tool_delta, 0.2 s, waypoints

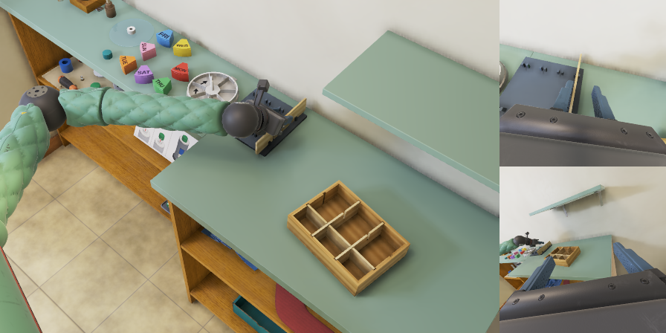R 280 899 186, 38 7 92, 92 7 -38, 110. L 86 1059 1021, 53 58 62, 76 1 -65, 36. Base. Camera 1979, 0 78 62, 100 0 0

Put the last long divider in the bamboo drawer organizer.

R500500500500500500500 L502488507501500499500 B500500500
